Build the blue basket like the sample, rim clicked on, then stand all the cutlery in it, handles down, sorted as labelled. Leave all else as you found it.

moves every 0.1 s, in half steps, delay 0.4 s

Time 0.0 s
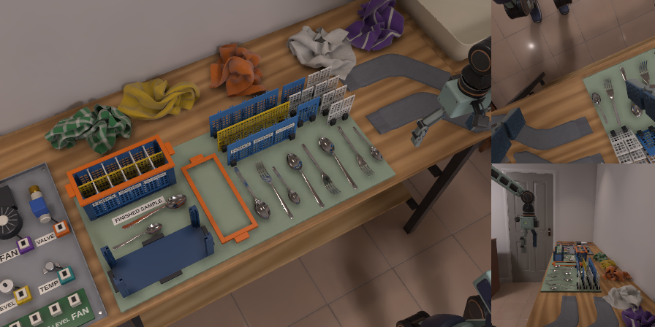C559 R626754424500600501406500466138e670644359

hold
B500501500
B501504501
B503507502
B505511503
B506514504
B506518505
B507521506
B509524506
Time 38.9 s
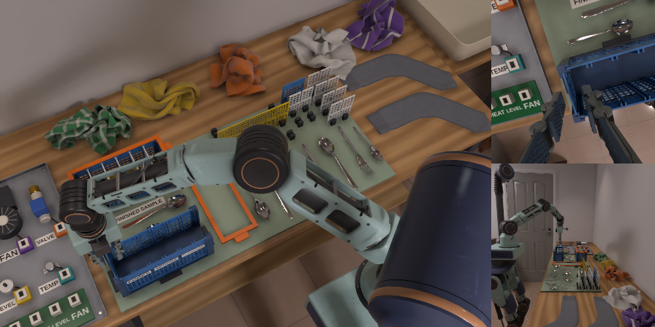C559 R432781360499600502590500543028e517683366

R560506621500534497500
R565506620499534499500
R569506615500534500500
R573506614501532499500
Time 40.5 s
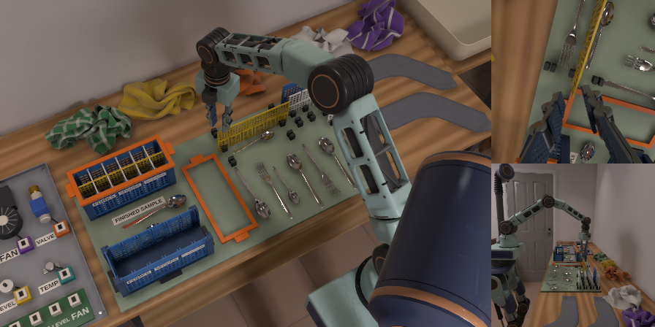C559 R496785458501600498585498447028e553682402

R600502577503530500500
R596500573503526500500
R581500562501522499500
R565500550501520499500
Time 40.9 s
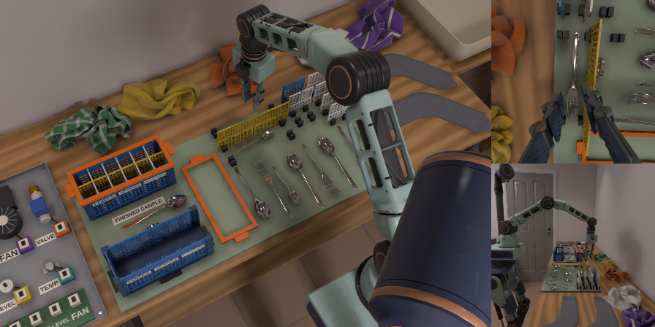C559 R519785478500600499569499427028e562686409

R549500536503514500500
R531500522503508500500
R516500512501504499500
hold
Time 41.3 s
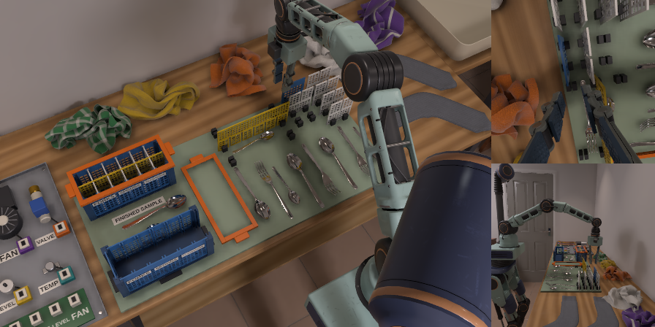C559 R538785493500600499554499416028e569693415

hold
R500500500500500500500
hold
hold
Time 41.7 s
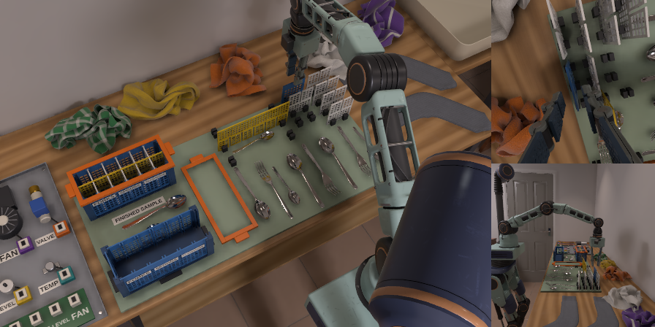C559 R544785497500600500549500413028e571695416

hold
R500510500
R500524500
R500538500500502500500
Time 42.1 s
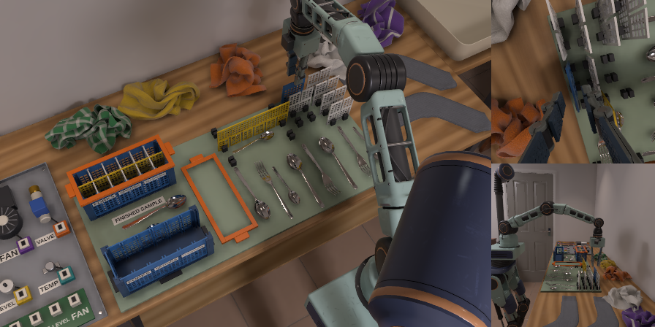C559 R544785497501600500549500413028e571695416

R501544501
R501536501
R501524499
hold
R500502500
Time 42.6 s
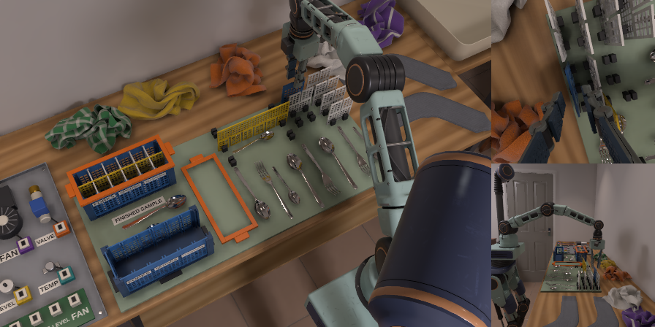C559 R544791497500600500548500412028e571698417

hold
hold
R500500500500500500472
hold
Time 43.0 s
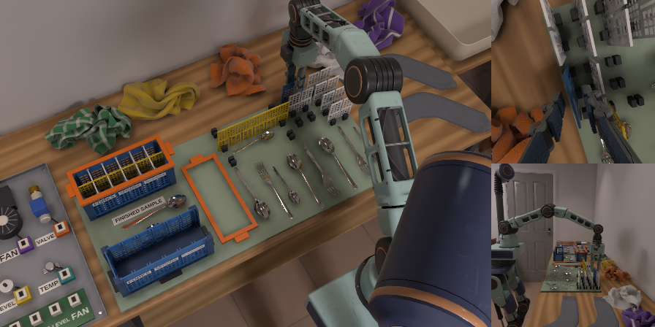C559 R545795497501600500548500412028e571699418

hold
hold
hold
hold
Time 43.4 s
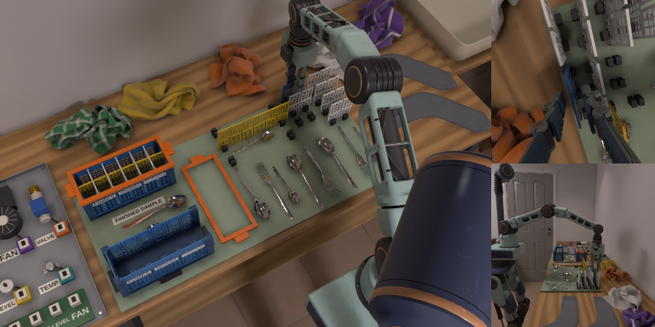C559 R545796497500600500548500412016e571699418

R500496500
R500482500
R499464499
R499442499
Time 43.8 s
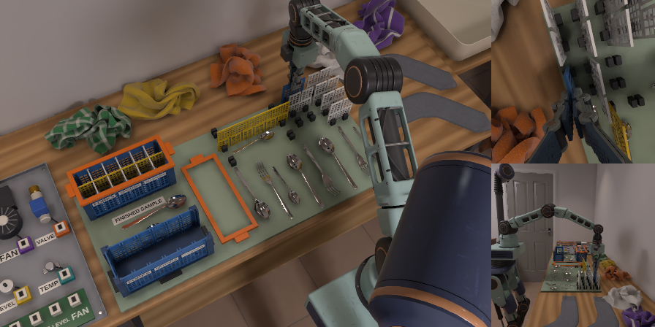C559 R545796497500600500548500412002e571699418

R493424493500496500500
R473418473499488501500
R451422450497478503500
R433422434499470504500
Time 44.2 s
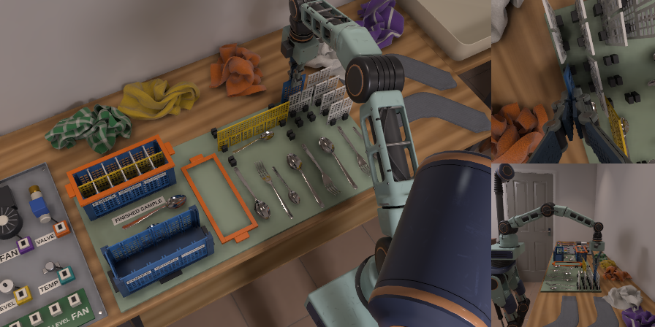C559 R544788497500600501548500412002e571696416

R428422425499468504500
R425424416497466503500
R423430412497464503500
R424438411497462503500
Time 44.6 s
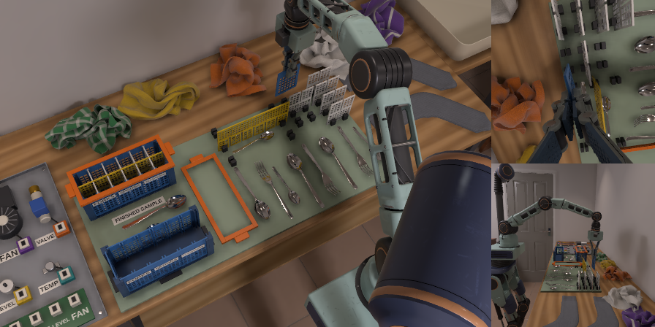C559 R535771488498600500560501420002e570682409

R425444404497460503500
R428452398497460503500
R429458393497458503500
R435470390499458501500
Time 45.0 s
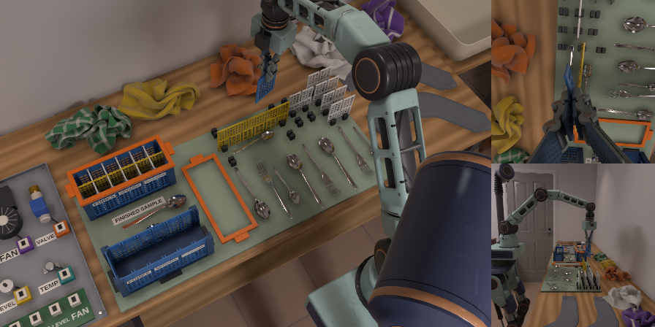C559 R518756469496600499579503439002e568669397

R437480384499456501500
R441492380500456500500
R444502377500454500500
R452516379501454501500
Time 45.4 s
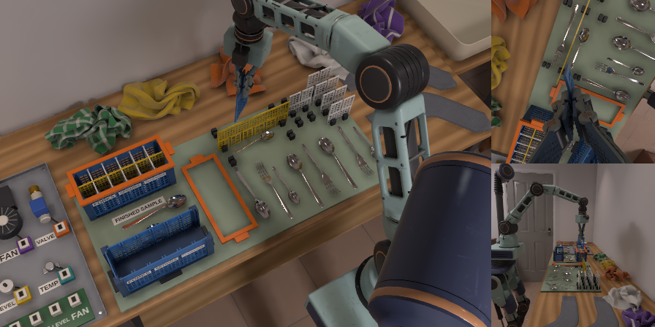C559 R503747446495600498594504467002e566660386

R459526380501454501500
R464538379501456499500
R469546381503456497500
R476552392503458497500
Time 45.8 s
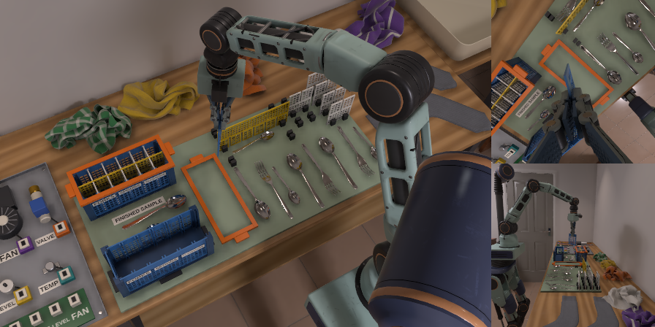C559 R491747420496600498600504502002e565654376

R482550403501464499500
R486546429501474499500
R490542454500482500500
R496536475500490500500
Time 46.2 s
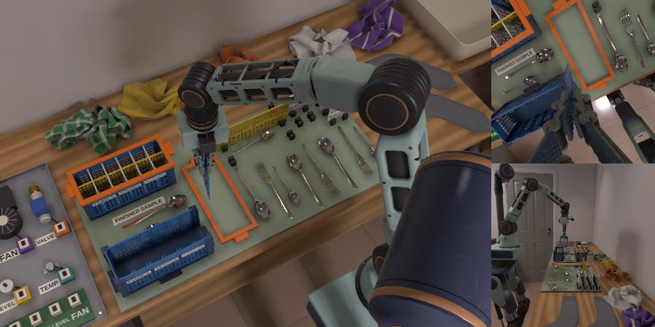C559 R484757394499600500594501534002e561652370

R498524493
R500510500
R501504501
hold
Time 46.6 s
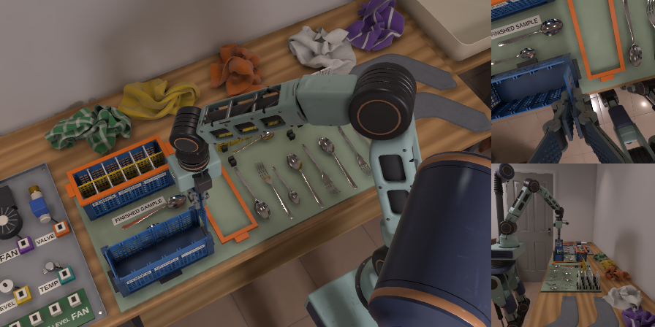C559 R481766383500600501588500548002e557653369

hold
hold
R500506503
R499512504
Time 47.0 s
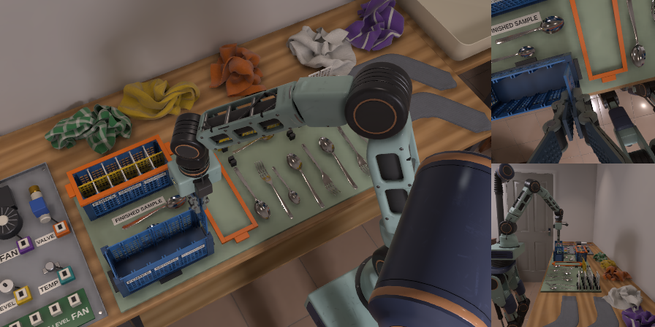C559 R482768383500600501588500548002e557654370

R500514503
R499512501
R500510500
R500508500
hold
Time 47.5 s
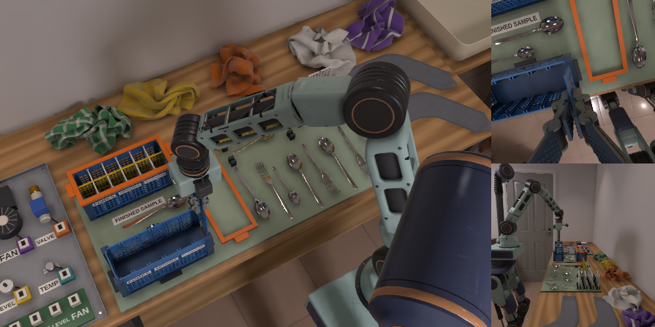C559 R481770383500600501588500548002e556655371

hold
hold
R500514500
R500528500
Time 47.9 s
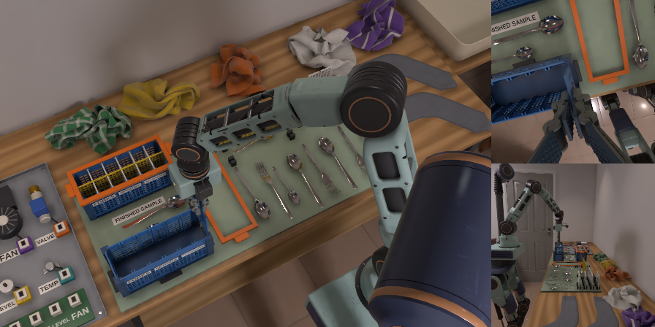C559 R481772383500600501588500548002e555655371

R500548500
R500558500
R500564500
R500562500
R500552500
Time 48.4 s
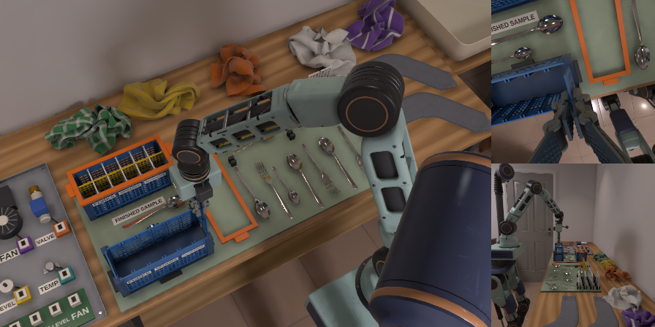C559 R481776383500600501588500548002e553657373

R503542500e480514504
R500528500e484508499
R500516500
R500506500
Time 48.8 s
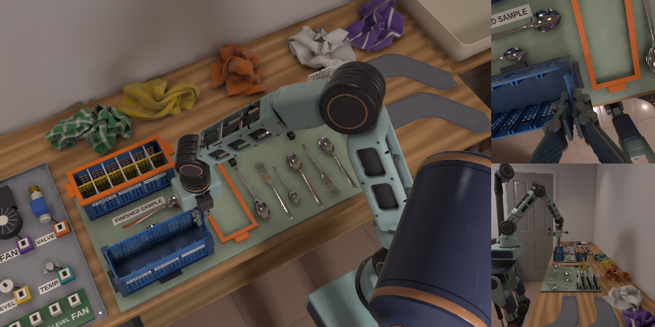C559 R481790383500600501588500548002e547662378

hold
hold
R500500500500500500522
hold
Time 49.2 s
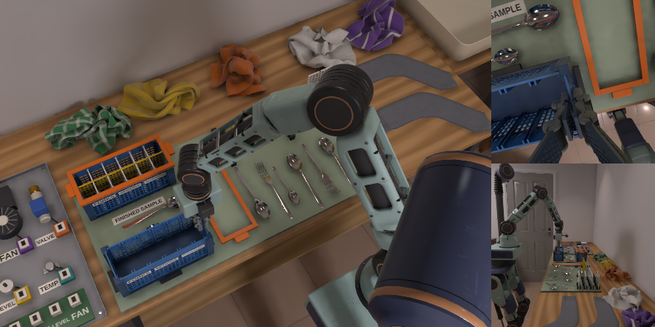C559 R481795383500600501588500548002e544664378

hold
hold
hold
hold
